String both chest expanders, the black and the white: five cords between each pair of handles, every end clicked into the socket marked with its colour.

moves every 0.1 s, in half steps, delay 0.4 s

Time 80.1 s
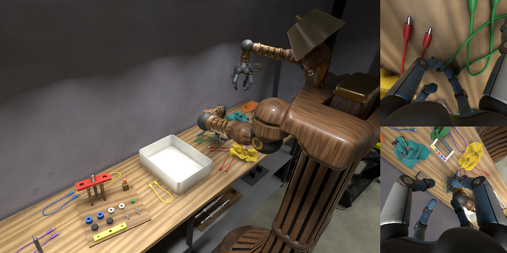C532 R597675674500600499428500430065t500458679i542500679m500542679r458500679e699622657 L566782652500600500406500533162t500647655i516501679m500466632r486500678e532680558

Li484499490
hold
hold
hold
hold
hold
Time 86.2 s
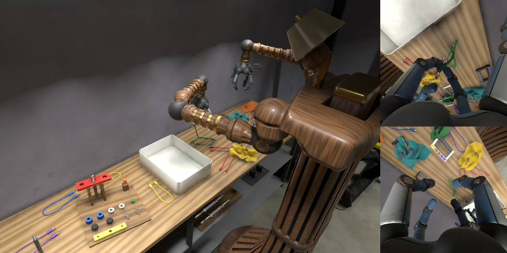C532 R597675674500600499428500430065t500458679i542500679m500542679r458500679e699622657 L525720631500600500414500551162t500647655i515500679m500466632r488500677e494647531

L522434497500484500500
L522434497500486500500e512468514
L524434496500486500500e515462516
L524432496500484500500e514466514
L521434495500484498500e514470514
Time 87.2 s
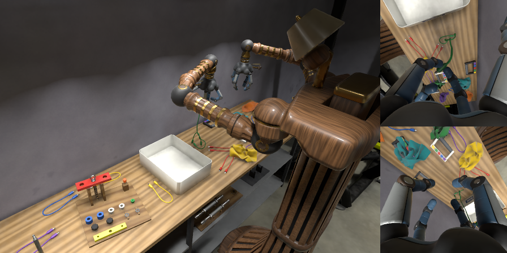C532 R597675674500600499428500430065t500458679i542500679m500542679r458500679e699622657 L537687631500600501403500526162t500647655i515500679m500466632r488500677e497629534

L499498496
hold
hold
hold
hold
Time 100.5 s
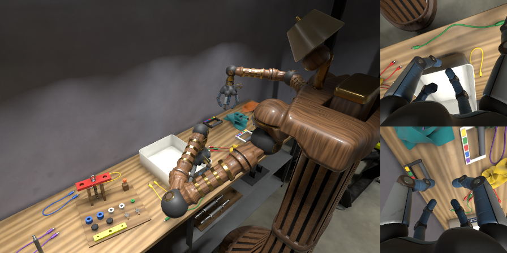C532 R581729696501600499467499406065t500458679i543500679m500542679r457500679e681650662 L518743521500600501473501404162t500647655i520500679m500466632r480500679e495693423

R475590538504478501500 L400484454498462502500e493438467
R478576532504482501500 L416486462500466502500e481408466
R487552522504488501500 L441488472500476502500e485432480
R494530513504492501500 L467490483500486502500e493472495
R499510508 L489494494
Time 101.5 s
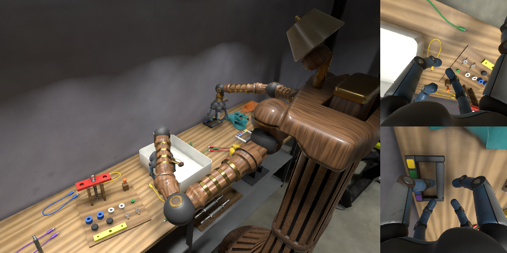C532 R569769713501600500500500400065t500458679i543500679m500542679r457500679e654671657 L475737502500600500530500405162t500647655i520500678m500466632r480500679e500674401

R502500498
hold
hold
R502498500
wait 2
R504498499 L504498501
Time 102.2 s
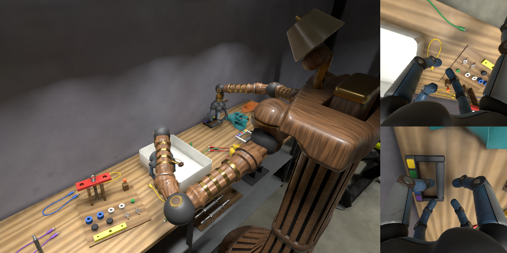C532 R569769713500600500500500400065t500458679i543500679m500542679r457500679e654671657 L475737502500600500530500405162t500647655i520500678m500466632r480500679e500674401

R504498501
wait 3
R500510498
R495522497
R491534495498502502500
R490538498
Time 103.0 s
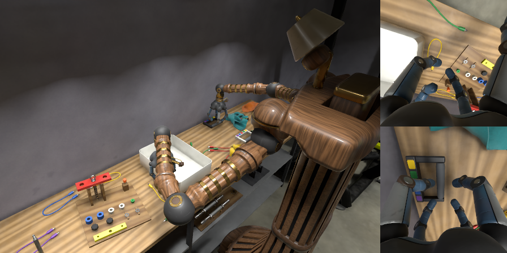C532 R569769713500600500500500400065t500458679i543500679m500542679r457500679e654671657 L475737503500600500530500405162t500647655i520500678m500466632r480500679e499674401

R494536499
R497532496 L504498499
R502524500
R502518500
R502510498
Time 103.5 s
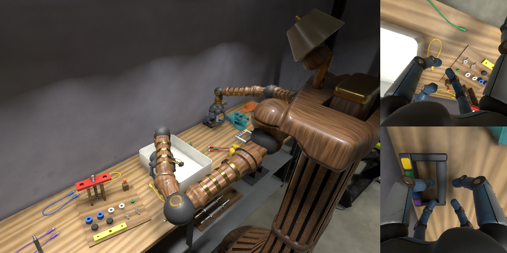C532 R567777712500600499499499400065t500458679i543500679m500542679r457500679e650675655 L475737503500600500530500405162t500647655i520500678m500466632r480500679e499674401

hold
hold
Rr498501500
Rt500502500i498501500m500497500r502501500
Rt500504500i495501500m500495500r504501500
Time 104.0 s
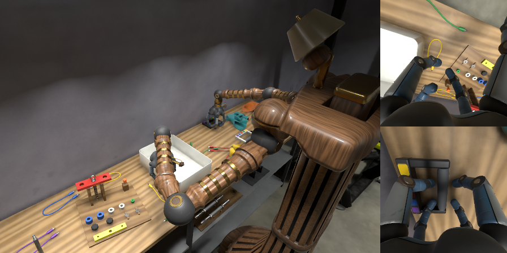C532 R567782713499600499499499400065t500458679i542499679m500542679r458499679e647679653 L475737503500600500530500405162t500647655i520500678m500466632r480500679e499674401

Rt500504500
Rt500504500i496500500m500495500r505500500
Rt500504500i496500500m500495500r505500500
Rt500504500i496500500m500495500
Rt500504500i496500500m500495500r505500500
Rt500504500i496500500m500495500r505500500
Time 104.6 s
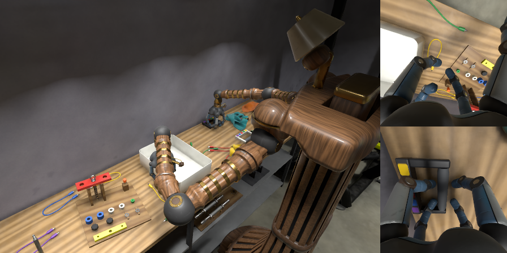C532 R566782712500600499499499400058t500461679i539500679m500539679r461500679e647679653 L475737503500600500530500405162t500647655i520500678m500466632r480500679e499674401

Rt500504500i496500500m500495500r505500500
R506504499t500504500i496500500m500495500r505500500
Rt500504500i496500500m500495500r505500500
Rt500502500i496500500m499500500r501500500
Rt500499500i495500500
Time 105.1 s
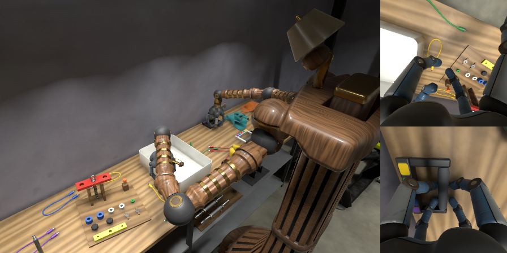C532 R566782712499600499499499400046t500467679i534500679m500532679r466500679e647679653 L475737503500600500530500405162t500647655i520500678m500466632r480500679e499674401

Rt500511495i485500493m500483492r517500492
Rt500522488i470500482m500467481r533500481
Rt500531481i460499472m500457470r543501470
Rt500527483i463495474m495462473r537505474
Ri471488481m491469479r529511481
Rt500512493i481501487m501479486r520502487
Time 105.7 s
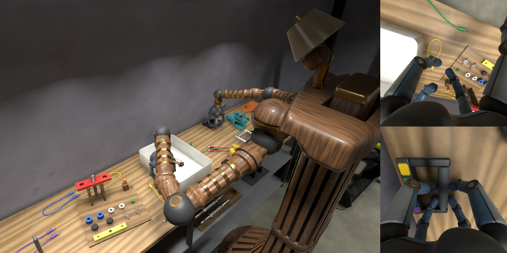C532 R567782712499600500499500400039t500470678i528501679m500529678r471499679e647679653 L475737503500600500530500405162t500647655i520500678m500466632r480500679e499674401

Rt500485509i517501511m501516510r484502511
Rt500484509i513501511m501512510r487502511
R502498498i511501509m501510508r490502509
R507498491i502500503m500502503r498501503
R513502482i504500501m500497501r503501501e517498504
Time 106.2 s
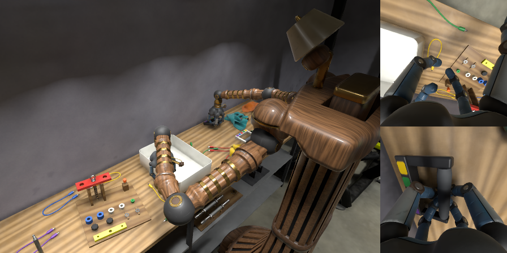C532 R567783712500600500499500400001t500488670i509499668m499508669r491498668e647679653 L475737503500600500530500405162t500647655i520500678m500466632r480500679e499674401

R522502470r499501501
R529504461t500501500i499500500m500499500r501501500
R530504459t500513493i480500490m500483489r518502489
R530504459t500524486i465500478m500469477r533502477
R530502459t500528482i461500470m499462469r539501469
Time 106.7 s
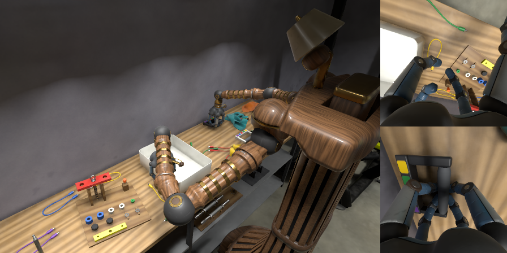C532 R568782710499600500499500400026t500472679i522500678m500518679r481499679e653678655 L475737503500600500530500405162t500647655i520500678m500466632r480500679e499674401

R528498459t500518489i471502477m499470476r529502477e535498503
R526498460
R527498462498500500500t500487507i510503507m499509507r490503507
R522500468i507503507m499506507r493503507
R517500477i511503506r495503506
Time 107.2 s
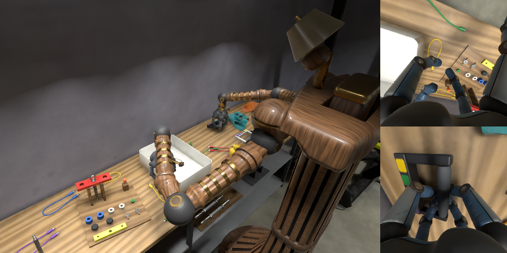C532 R575782700499600500499500400003t500485672i509497672m501508672r492497672e665680656 L475737503500600500530500405162t500647655i520500678m500466632r480500679e499674401

R510500486t500496502i503501502m500503502r497501502
Rt500512494i484500490m500485489r516501489
Rt500524486i467500477m500470476r531501476
Rt500528482i462500469m500463468r537501468
Rt500515491i475502481m500474480r525503481
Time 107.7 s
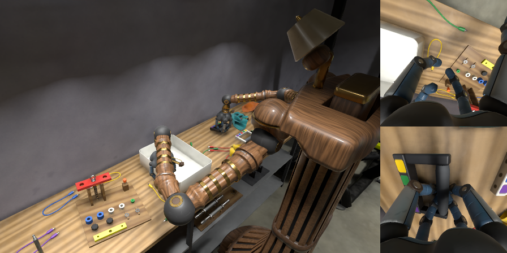C532 R580782691499600500499500400018t500475678i516500678m500512678r486499678e674679656 L475737503500600500530500405162t500647655i520500678m500466632r480500679e499674401

Rt500502499i493502496m500491495r508501496
Rt500496502i503501502m500502501r498501502
Rt500495502i503501501m500502501r497501501
Rt500496501i503501500m500502500r497501500
Rt500493502i509501501m500508501r490501501
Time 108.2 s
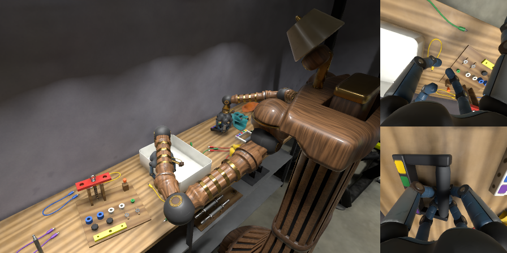C532 R581783691499600499499499400003t500485673i508497673m500508674r492497673e675680656 L475737503500600500530500405162t500647655i520500678m500466632r480500679e499674401

Rt500486502i517502502m500519502r481502502
Rt500479503i524502503m500527502r476502503
Rt500472503i527502503m499532502r477502503
Rt500475502i524501502m499526501r482501502
Rt500481501i519501501m500509501r488501501
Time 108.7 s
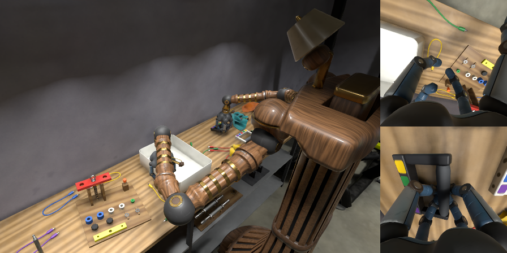C532 R581782691499600499499499400014t500479675i514498675m500512676r487498675e675680656 L475737503500600500530500405162t500647655i520500678m500466632r480500679e499674401

Rt500496501i509500501m500499501
Rt500507501i499500501m500497501r498501501
Rt500511500i497500500m500496500
Rt500507500i496499500r501500500
Rt500506500i496500500
